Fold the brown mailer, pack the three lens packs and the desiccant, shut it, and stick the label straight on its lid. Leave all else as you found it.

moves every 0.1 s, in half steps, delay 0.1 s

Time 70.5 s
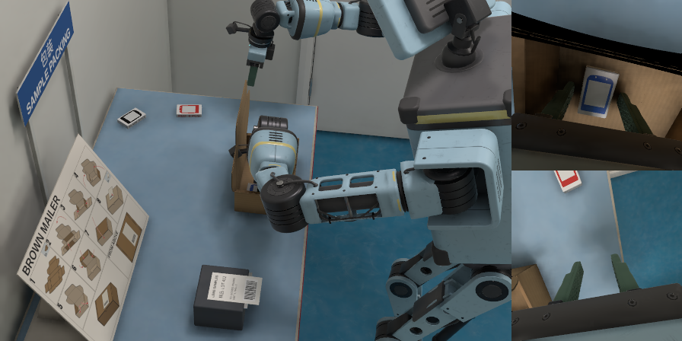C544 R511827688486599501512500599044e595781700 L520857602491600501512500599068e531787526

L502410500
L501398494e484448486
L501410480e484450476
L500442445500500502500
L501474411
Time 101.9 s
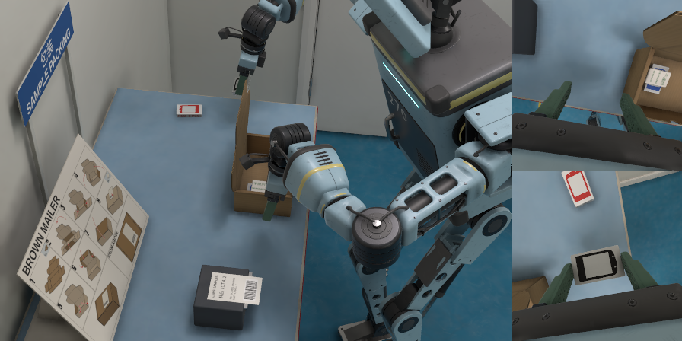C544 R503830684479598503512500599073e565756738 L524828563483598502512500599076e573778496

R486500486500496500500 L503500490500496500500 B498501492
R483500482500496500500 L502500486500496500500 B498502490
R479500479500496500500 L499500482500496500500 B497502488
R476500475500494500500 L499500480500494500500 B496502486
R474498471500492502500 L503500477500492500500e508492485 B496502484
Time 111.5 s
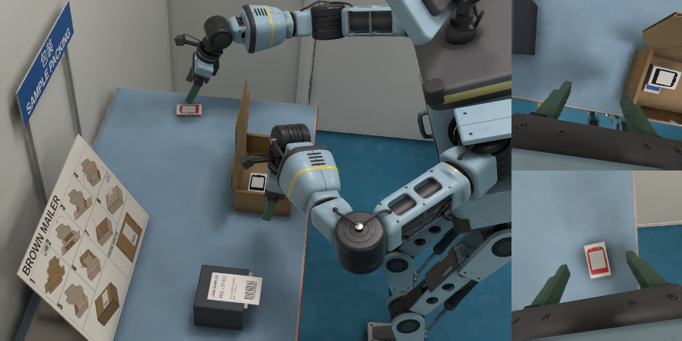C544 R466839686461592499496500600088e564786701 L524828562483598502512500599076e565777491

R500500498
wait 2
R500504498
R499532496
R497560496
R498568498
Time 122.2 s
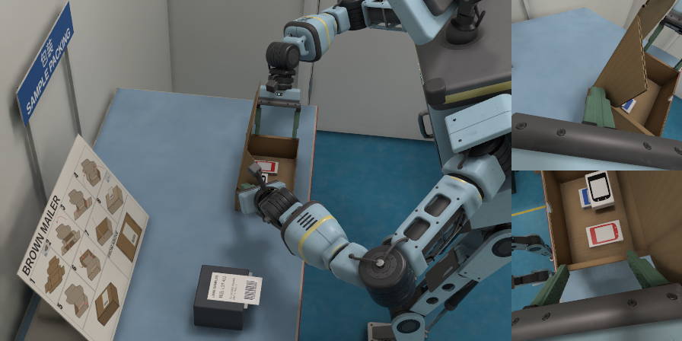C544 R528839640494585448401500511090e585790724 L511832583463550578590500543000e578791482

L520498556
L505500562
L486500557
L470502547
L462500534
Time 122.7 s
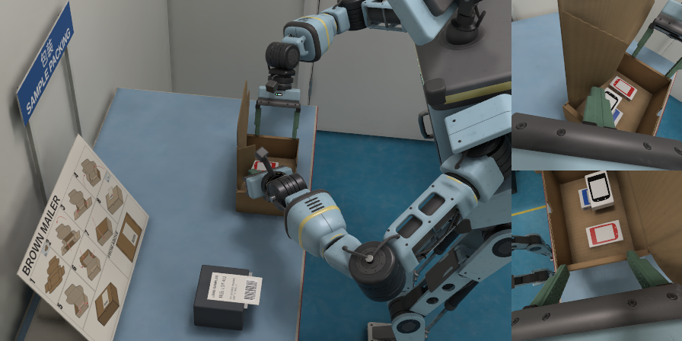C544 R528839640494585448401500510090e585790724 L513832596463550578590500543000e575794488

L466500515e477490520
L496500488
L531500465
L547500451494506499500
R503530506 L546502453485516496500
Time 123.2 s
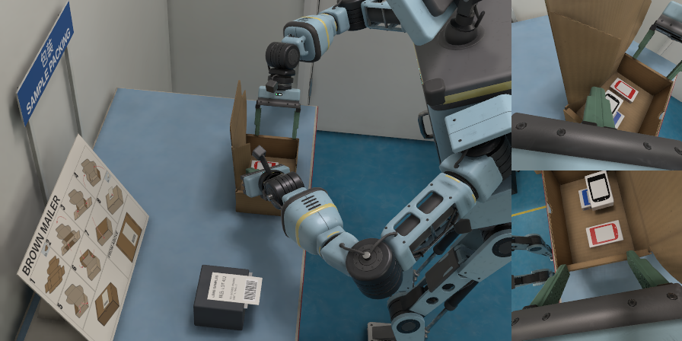C544 R528839640494585448401500511090e585791724 L514832594464550578591500542000e573793489

R504494512 L540502458477526493500
R505458518 L536500458470534490500
R500450512 L538494458466538491500
L540494458468536490500
L527500474481522493500
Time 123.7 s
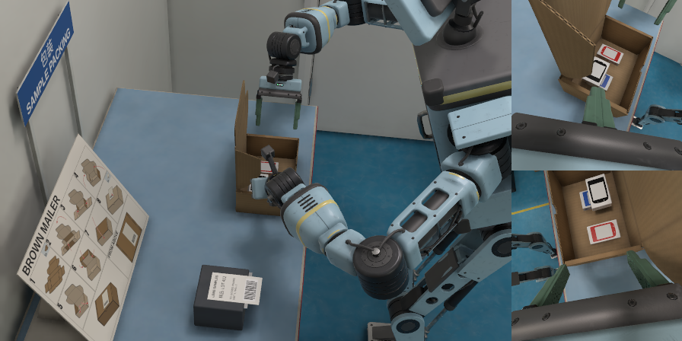C544 R529832642494586450401500512090e586787726 L525831582488570570599501516000e575783481

hold
hold
R500500500
hold
hold
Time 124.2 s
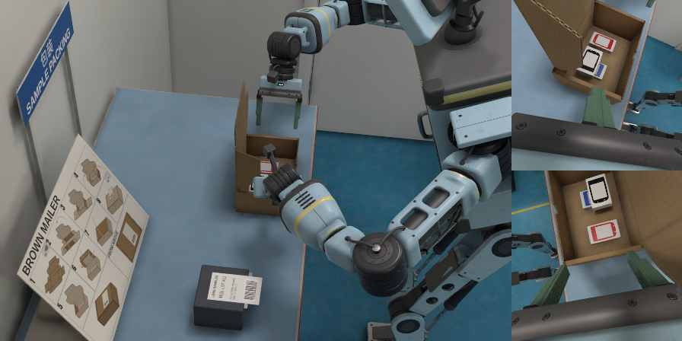C544 R529832642494587450401500512090e586787726 L527831580494574567600500509000e574781481

hold
L500504500
hold
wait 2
R502488514499526490460e510486513 L494506503490510501540
R504476528497550482460e522478525 L488512504482518501540
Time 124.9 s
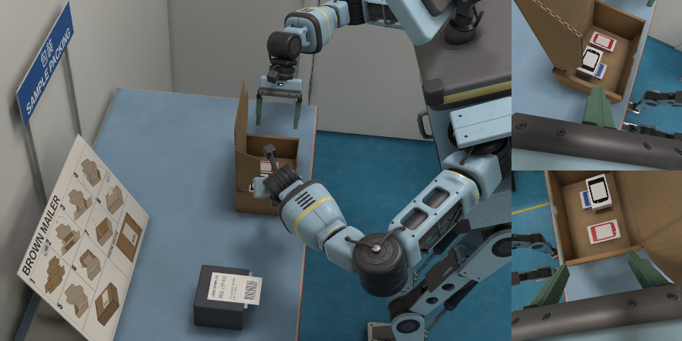C544 R529832642494587450401501514090e586787726 L527832580494575566600500509000e574781481

R503470536497560478460e526476529 L487512506480520499540
R505470534495560479464 L491516505480520499540
R505468532495560479500 L491524509482518501540
R505472532497558476500 L494534513484514500540
R502470530497558476500 L497536510492508499528
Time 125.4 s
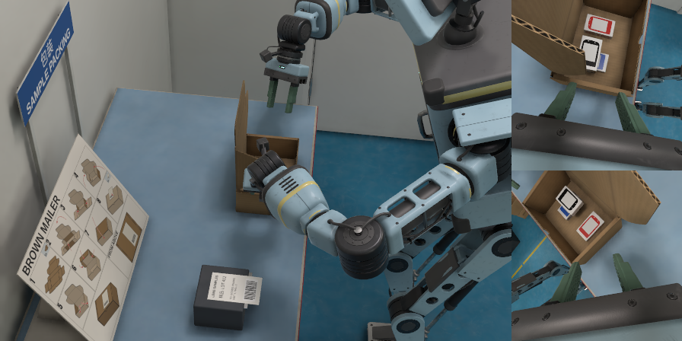C544 R530824651484587453425521563050e592781733 L524837582505585552600500490069e566779490

R502470528495558477500 L499532504
R499468524492556475500 L500532500
R497468519490554471500 L500530500e499506504
R492470515487552467500 L500532500e499504504
R485470510485550466500 Le499508504
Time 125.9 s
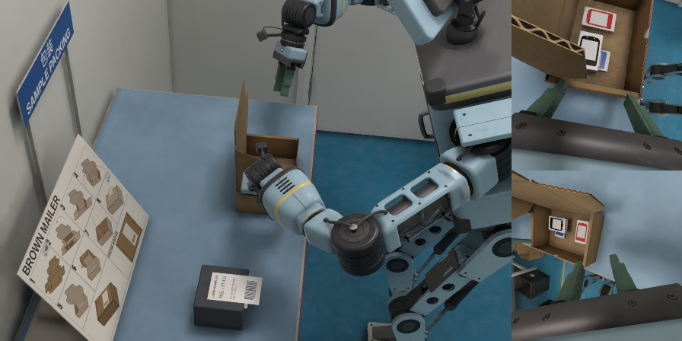C544 R531815658482588456474539588040e596777736 L523841583506586551599500488089e564781494

R480468505481546466500
R480466499479544465500 L502532498494500501500
R477466495474544463500
R475466492472544462500e487494494
R475464492472542462500
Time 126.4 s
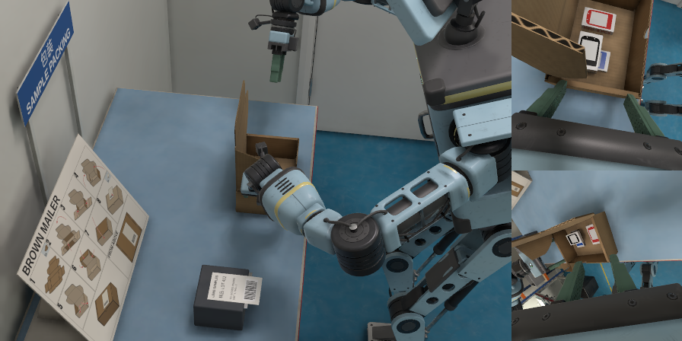C544 R526806658490582444528556578040e593776735 L523841583506585552599500488089e564781494

R474464490472542462500
R474470488472540462500
R474472488472538460500
R474476486472536458500
R473480484470536458500
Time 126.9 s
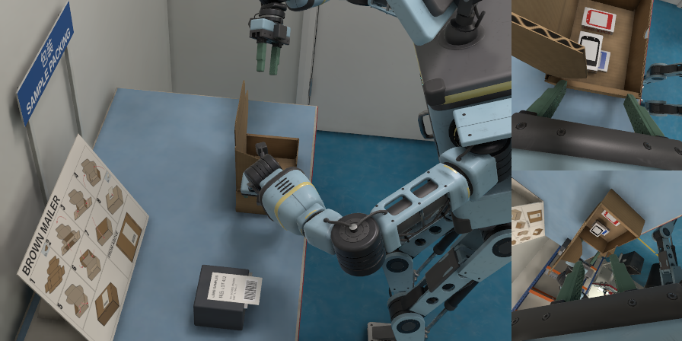C544 R520797655494568427572553544040e590776733 L523841583506585552599500488089e564781494

R471484480470534458500
R471488480469532456500
R470490476467530454500
R470492476467528454500
R470494476467528454500e495516491
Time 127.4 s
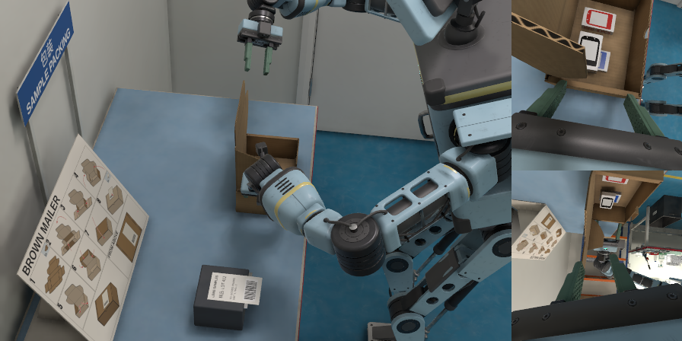C544 R514793650494546411597524505040e587780730 L523841583506585552599500488089e564781494

R471494478468526458500
R480498487480518475500
hold
hold
hold
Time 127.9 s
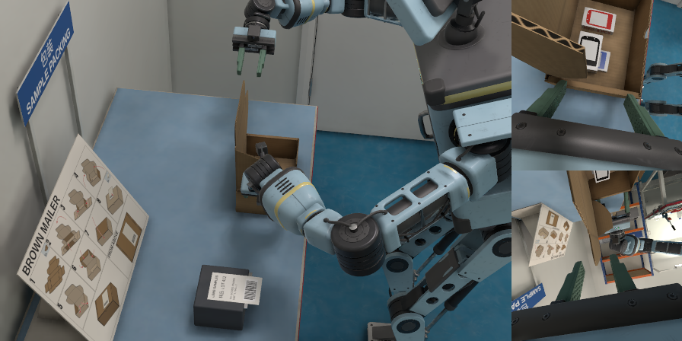C544 R509791646489531406599499488040e586784728 L523841583506585552599500488089e564781494

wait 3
R494502499
hold
hold
R496502501
hold
R495506491
R492512473500498498500
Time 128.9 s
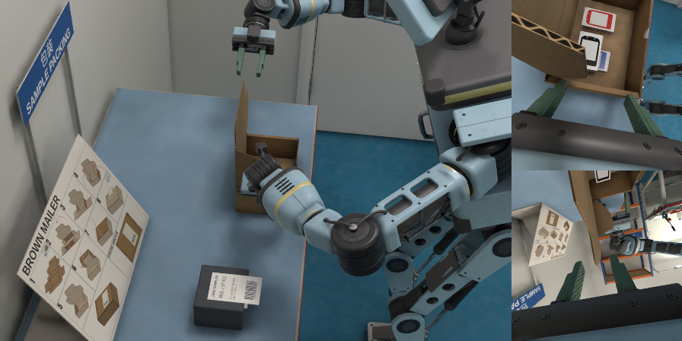C544 R509792646489531406599500488040e586784728 L523841583506585552599500488089e564781494

R492516459499498496500
R489516455
R489516455500500498500
R489516455499498496500
R491514467
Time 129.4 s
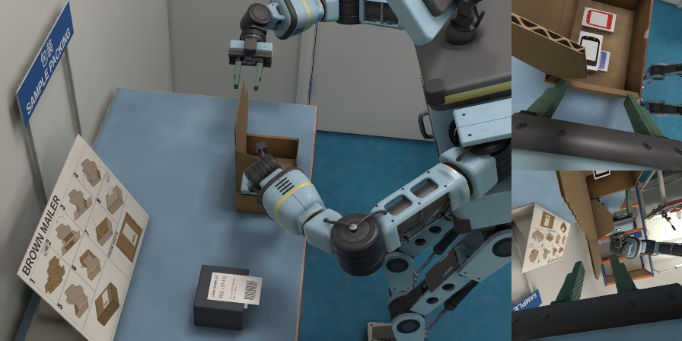C544 R507795635491531405599497489040e581786723 L523841583506585552599500488090e564781494

R495506482
hold
R496502501
hold
R496502501500500500460
hold
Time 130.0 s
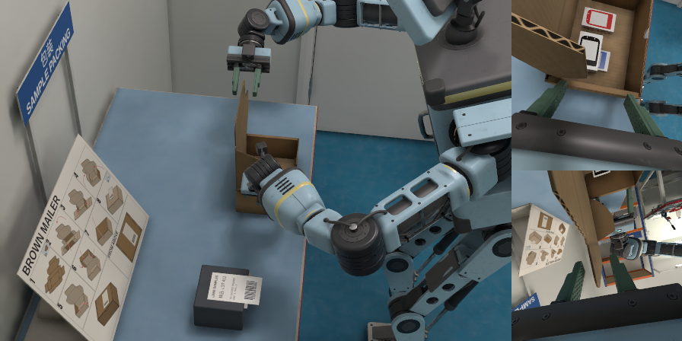C544 R507796631491531405599497490040e579787720 L523841583506585552599500488090e564781494

hold
hold
hold
hold
R500504500502500514500
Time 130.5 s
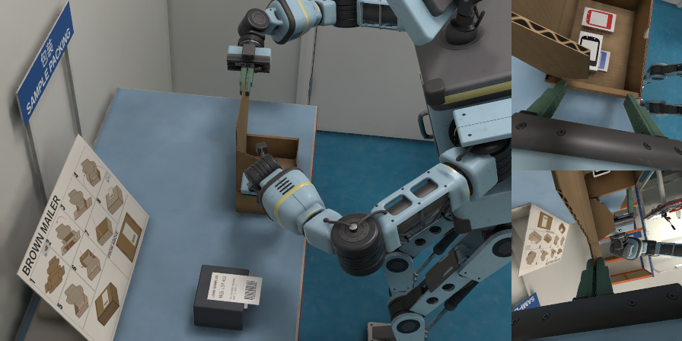C544 R507796631491531405599497490002e579787720 L523841583506585552599500488090e564781494

R508504499504500540500
R514506498506500556500e534510525
R516508498507500562500e536512525
R512512498507500566500e537518519
R510514499507500566500e537524515
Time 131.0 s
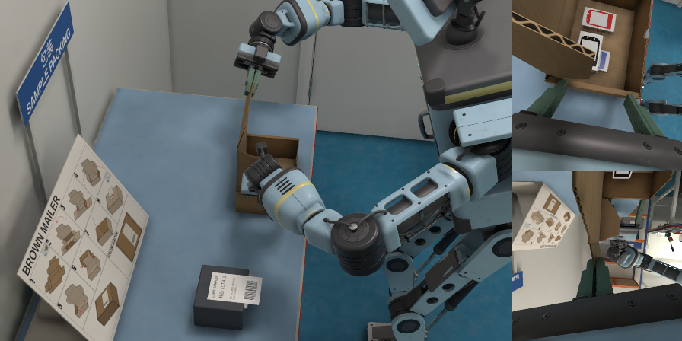C544 R510797631480529406594532490002e585790725 L523841583506585552599500488090e564781494

R510516497507500566500e536528511
R510518497507500566500e535534505
R508520497507500564500e534540497
R505520495507498564500e533546491
R503522495507498564500
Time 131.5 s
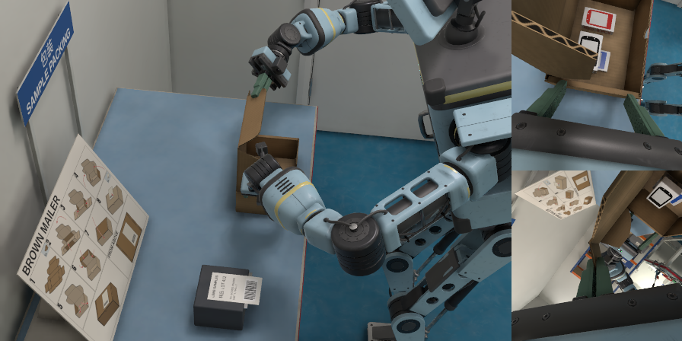C544 R514799631465518408559581494002e595798727 L523841583506585552599500488090e564781494

R501522496507498564500
R499524494507498564500
R497524494507498564500
R495524495507498564500
R493524493507500562500
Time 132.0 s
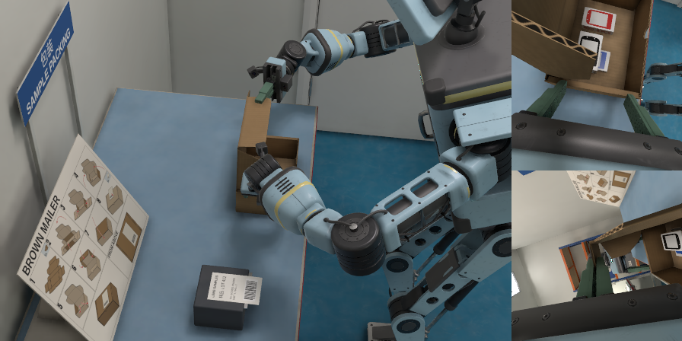C544 R516804631460500409502600500002e604814719 L523841583506585552599500488090e564781494

R491522493507500562500
R489522494505500564500e505544437
R489520494505502550500e499530452
R491512495501502522500
R493508495501502504500
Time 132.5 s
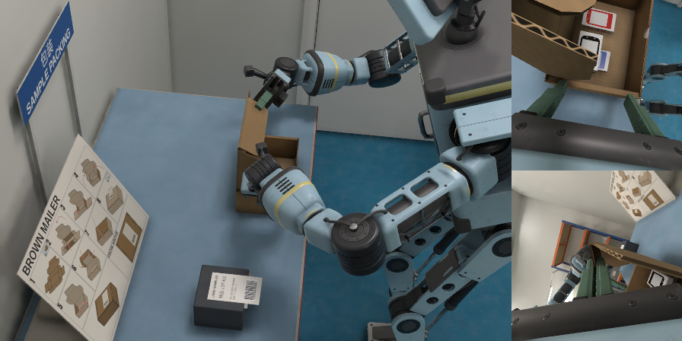C544 R515809631465484408449586505002e607827704 L523841583506585552599500488090e564781494

hold
R495506493
R495506495500502498514
R497506496499502494500
R501504506499502490500
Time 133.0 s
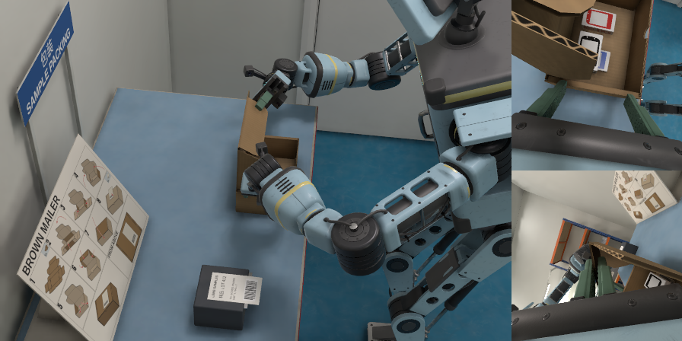C544 R515809632465484408447585505006e607828703 L523841583506585552599500488090e564781494

R505504521501500490500
R512508543499500492500
R519514564499500496500
R524520581501500504500
R526524593502500512500
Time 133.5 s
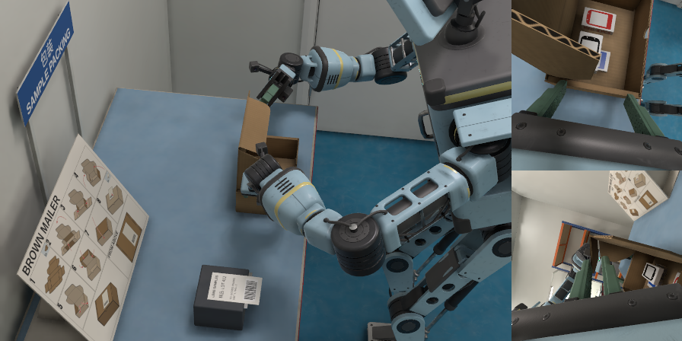C544 R519811642463485408452588505016e612826708 L523841583506585552599500488090e564781494

R516524581511498521500
R494524555525496531500e489482522
R473524534536494537500
R462526520544494540500
R460526514546494540500
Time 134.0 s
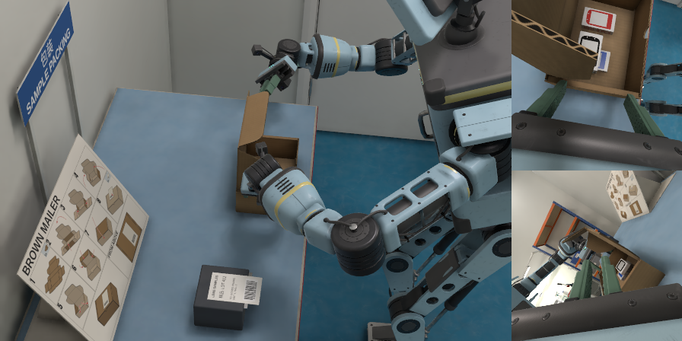C544 R519817658469496405431570520016e614823714 L523841583506585552599500488090e564781494

R459526512548494540500
R458526514548494542500
R458526514548492542500
R458526514548494542500
R459524512546494542500
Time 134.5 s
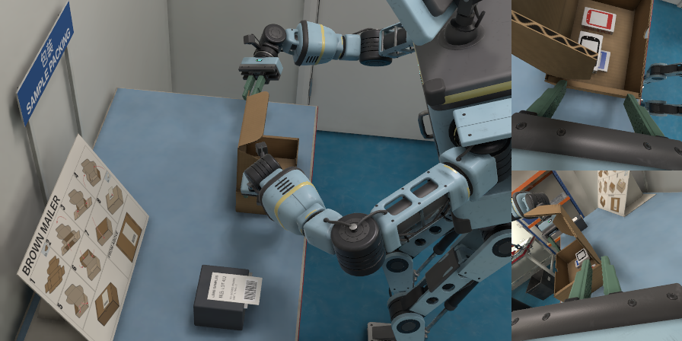C544 R509823661470528409410525537016e602816716 L523841583506585552599500488090e564781494

R469520509537496531500
R482510505518498516500
hold
hold
R483516468507522493484
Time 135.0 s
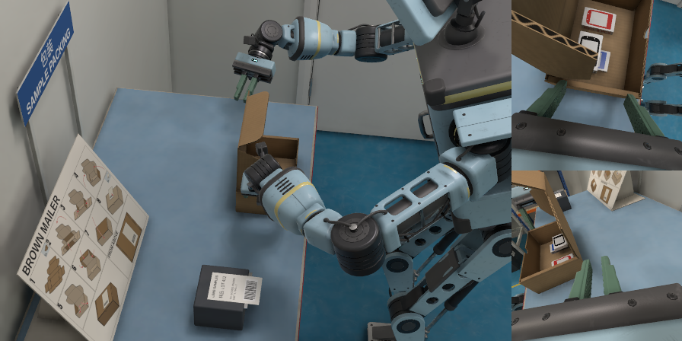C544 R504826662466541415407499537016e599814716 L523841583506585552599500488090e564781494

R475528437513542490500
R490524433511540494500e516510500
R513516448508528497500
R535508463504514497500
R550504471
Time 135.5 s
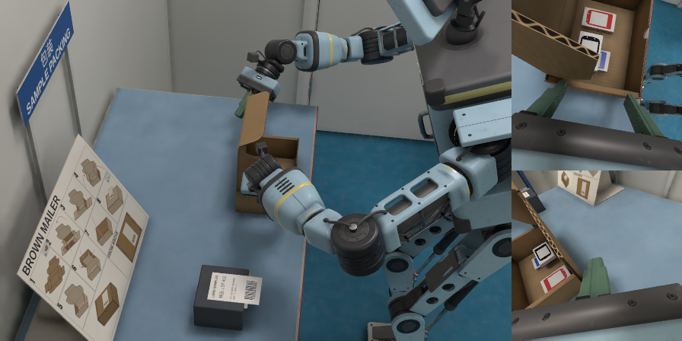C544 R503831649447550431421499561000e602816716 L523841583506585552599500488090e564781494

R557502474
R556502470
R547502463
R537502450
R517502439
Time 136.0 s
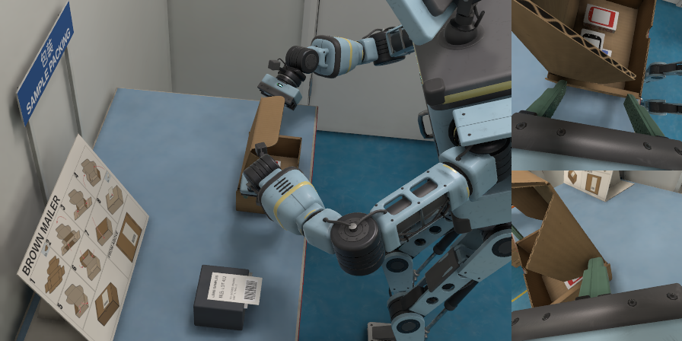C544 R517831642446550432422499562000e611818718 L523841583507586551599499487090e564781494

R498504434
R477502441 L500528500
R463502453
R456502472
R462502491
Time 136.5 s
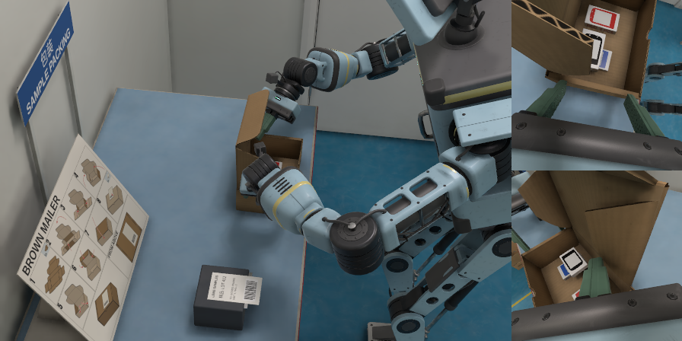C544 R514831627447550432421500561000e605823709 L523842584508585551599498488090e564781495

R500502514
R541500530
R555496547
R555488557
R550478566
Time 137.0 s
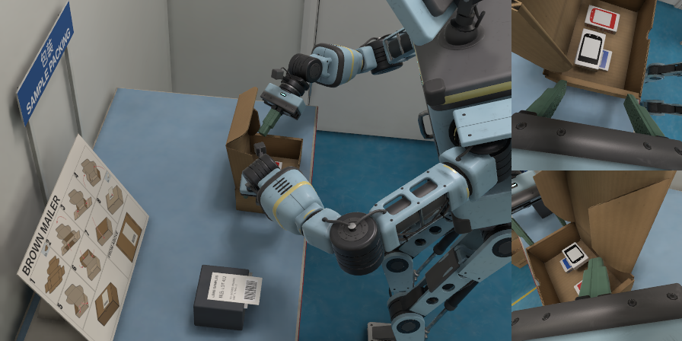C544 R518830632447550432421500561000e608821713 L523842584508585551599498488090e564781495

R544470566
R526480543
R508494515
hold
hold
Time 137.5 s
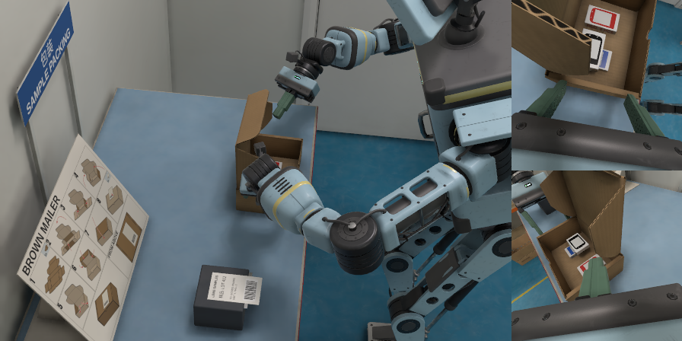C544 R528825644447550432421499561000e619813725 L523842584508585551599498488090e564781495

R496466501515488492540
R496430503530476484540
R496412503536472481540
R498416502536472481530
R498416500536472483500
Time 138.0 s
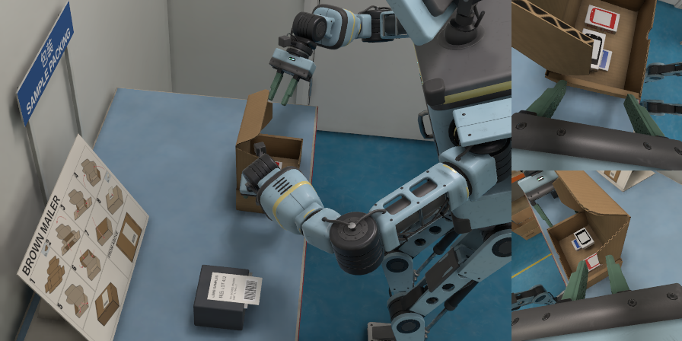C544 R528810644464568436412498547036e603805727 L523842584508585551599498488090e564781495

R493420497538474482500
R482434484538476482500
R473448469536478483500e393428431
R463468453536480485500e403410427
R451482442538484486500e412396422
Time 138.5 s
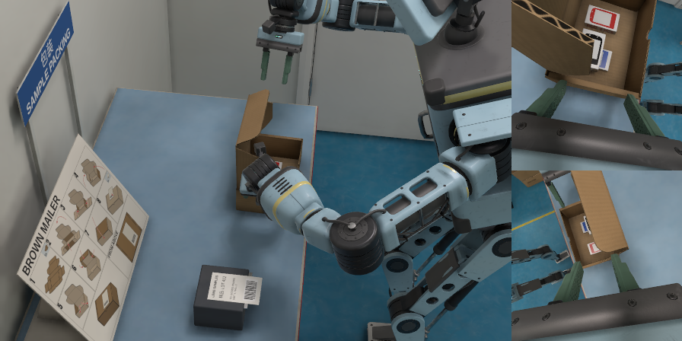C544 R524792639490590458403501525045e573787714 L523842584508585551599498488090e564781495

R444490435538486486500e422392410
R444492431537486489500e435392396
R444494433537486489500e451398384
R447496439535488489500e466408374
R464496459521494493500e483440411
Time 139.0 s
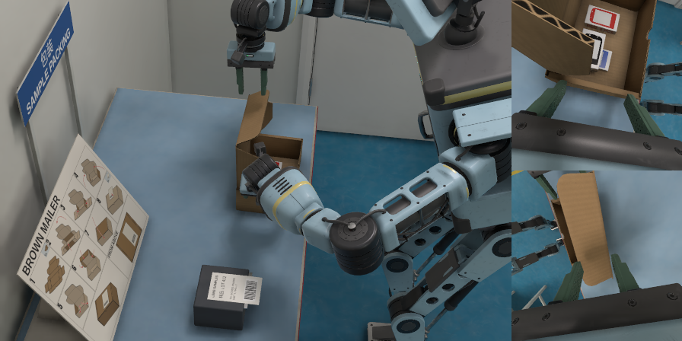C544 R511789621507599493401508512045e553759688 L523842584508585551599498488090e564781494

R484500484508498499500
hold
hold
R500524502498502498500
R503548504499504496500
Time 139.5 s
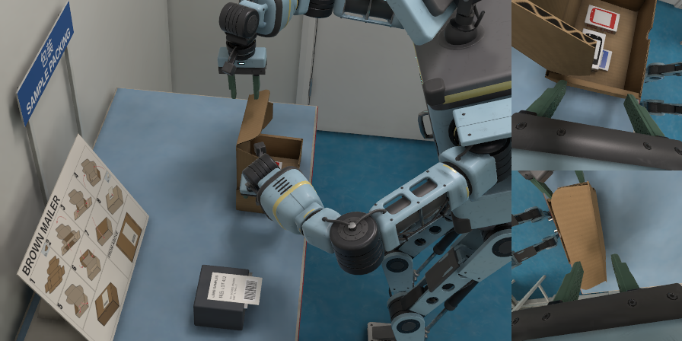C544 R508789618509600499401509510045e551751677 L523842584508585551599498488090e564781494

R503558508499504494500
R505554507499504494500
R507554505
R507552505499502496500
R515548504
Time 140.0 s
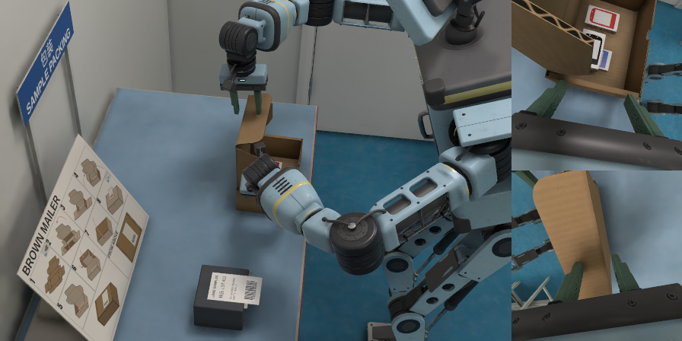C544 R510803619513599498402513514045e551759680 L523842584508585551599498488090e564781495

R524542501
R540538496500500502500e506516525
R552536495501500504500
R552534495501500510500
R544534496503500518500
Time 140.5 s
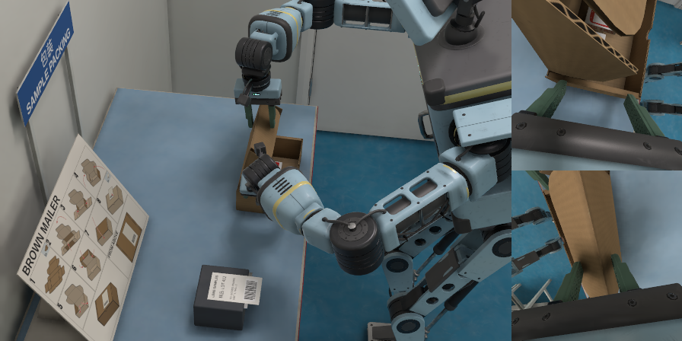C544 R520813618511599498402511515045e553765685 L523842584508585551599498488090e564781495

R538534497506500525500
R532534495507500531500
R526534496505500534500
R532540495507498531500
R528542496507498531500
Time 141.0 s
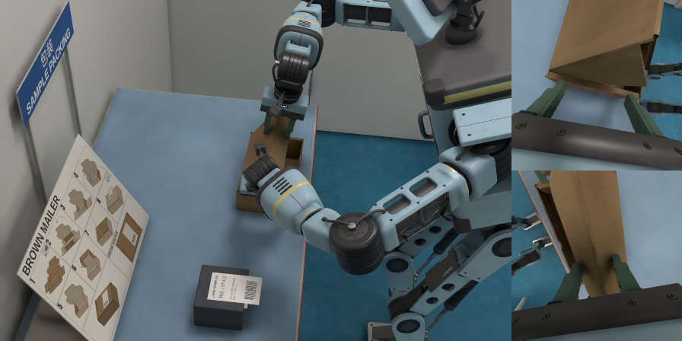C544 R529820617483598503403483515046e555767691 L523842584508585551599498487090e564781495

R520538497505498534500
R518540497505498534500
R516542498505500532500e498518484
R514544498505500532500
R516544498504498528500
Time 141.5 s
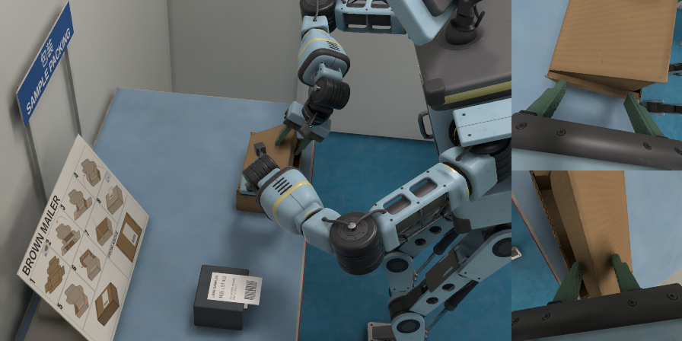C544 R535829616452588507413452513046e555772690 L523842584508585551599498488090e564781495

R526532496
R536516495502500498500 L502526498
R526516496501500490500 L502510498495500505500
R510526499498500486500 L504490497495502505500
R502530500498500488500 L506470499497504507500
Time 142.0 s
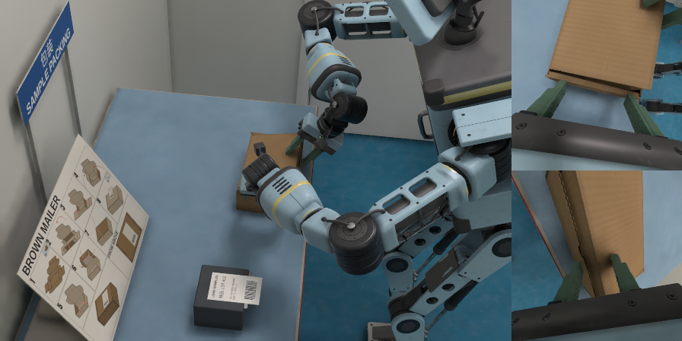C544 R541836615448585508416447512045e555778686 L523841583509586550599498487090e563781495

R500528500499500492500 L503452495
R500530500499500494500 L501440482500502502500
R500528502499500496500 L496434472
R500518502 L497458478
L499486494
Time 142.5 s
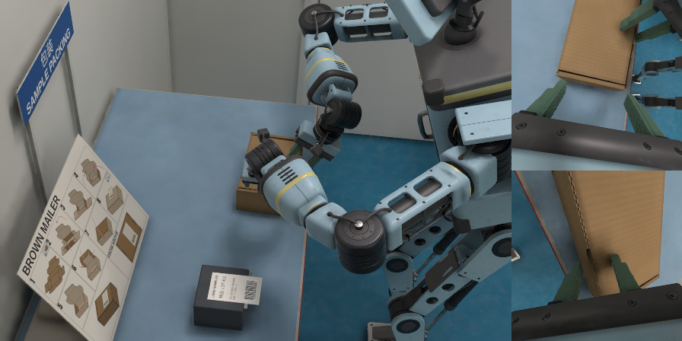C544 R542842615452588507413452513045e556781687 L523827579507587550599500485090e565775490

hold
R500510502501500496500
hold
hold
R499472508496506486500e498476514
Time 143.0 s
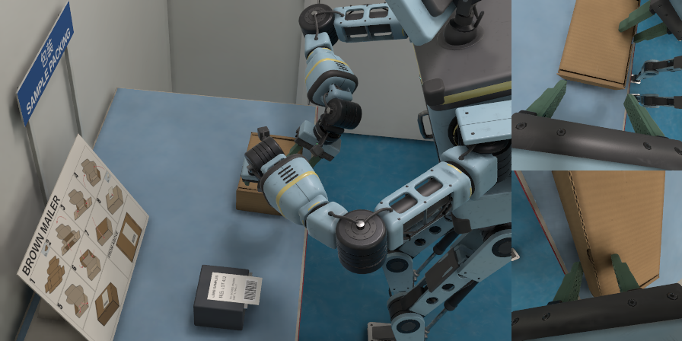C544 R542842615452588507413452513045e556781687 L524826579507587550599500485090e565774490

R499438520493514477500
R496430541489528477500
R497448561485540478500
R494456570483546480500
R492460572483548480500
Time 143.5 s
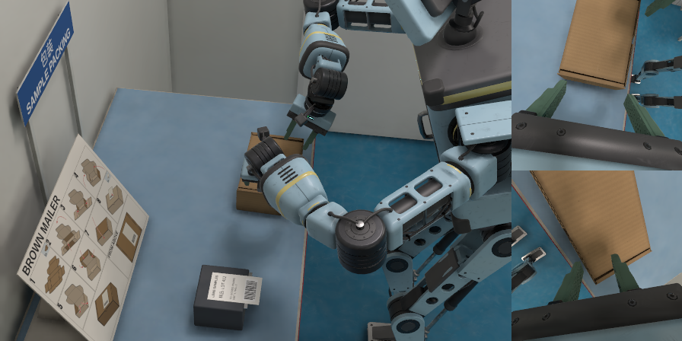C544 R541829626470595506412470538045e559775698 L524826579507587550599500485090e565774490

R492460572485548480500
R493462566485544480500
R496476541490528487500
R498494514497510496500
hold
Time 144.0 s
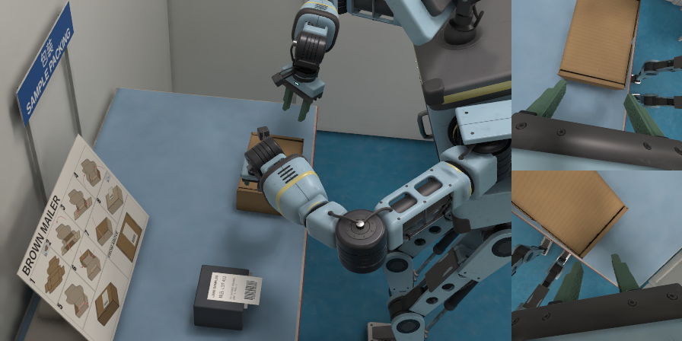C544 R540820641487599501428489569045e568771714 L524826579507587550599500485090e565774490

hold
hold
hold
R502500500
R504500499
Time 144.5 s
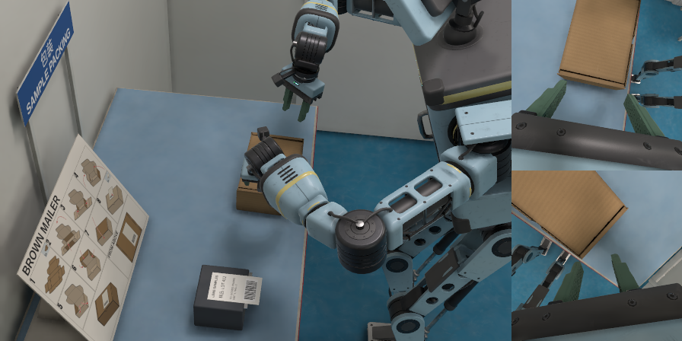C544 R540820641486599502428489569045e568771714 L524826579507587550599500485090e565774490

hold
hold
hold
L501498453492496515460e525482464
L503496409484490531460e554470430
L506494390483488537460e571472419
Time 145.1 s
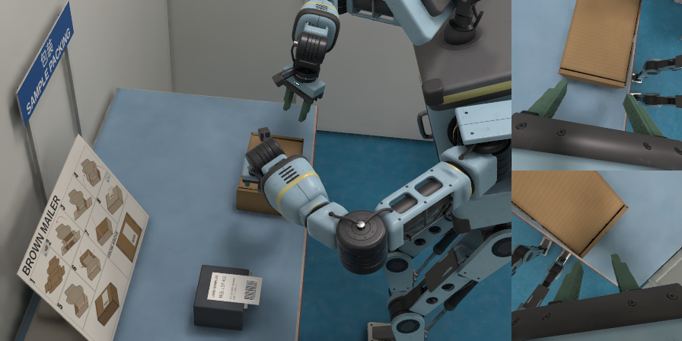C544 R540820641486599502428489569045e568771714 L524827576503588548599504486080e567773487

L507496392483490535464
L505496392481490535500
L503494393481490537500
L505496392481488535500
L505496392483488535500
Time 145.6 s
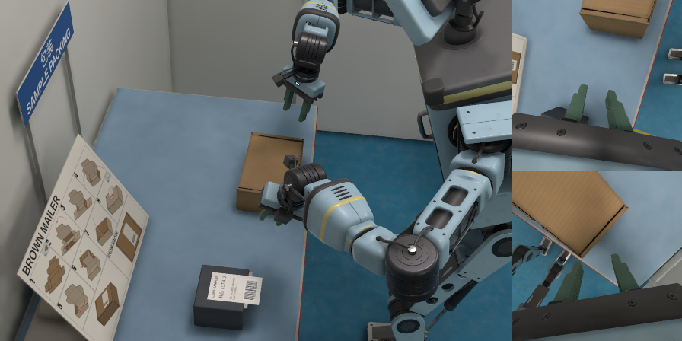C544 R540820641486599502428489568045e568771714 L524825546468589532593536493030e588768467

L505496392483490535500
L505496392481490537500
L505496392481488537500
L504496400483490533500
L503496437489494520500
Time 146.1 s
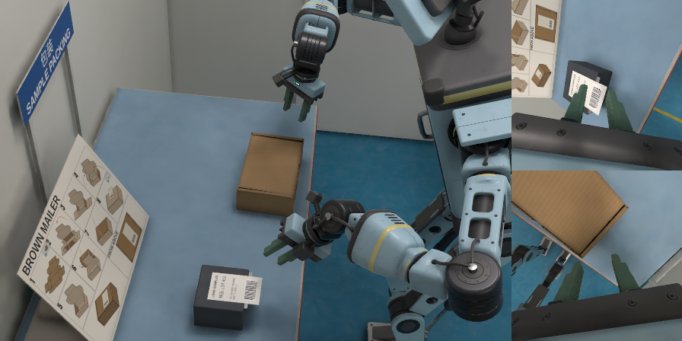C544 R540820641486599502428489568045e568771714 L525823517437576513576564493030e613764456

hold
hold
hold
hold
hold
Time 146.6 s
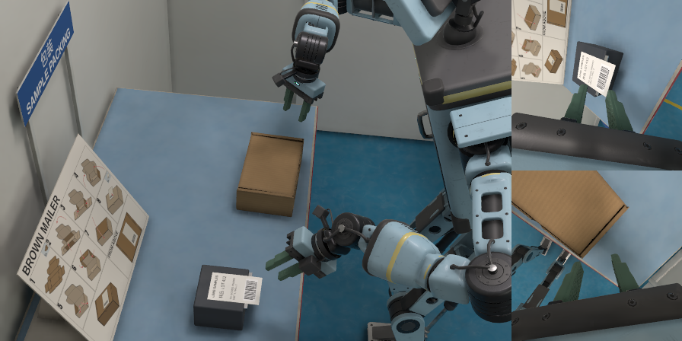C544 R540820641486599502428489568045e568771714 L526823509430571508571570492030e619763455

L500500498
hold
hold
hold
L498514498500500514500
L497526496502498528500
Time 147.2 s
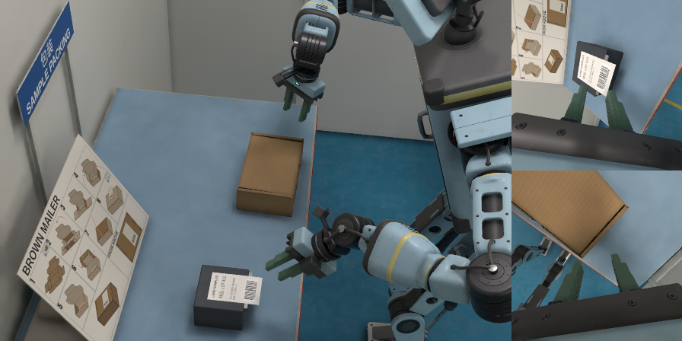C544 R540820641486599502428489568045e568771714 L525823509429570508569572492030e619763455

L502532498505500532500
L504532499502500530500
L502532498502500530500
L498532498502500530500
L494534501503500532500
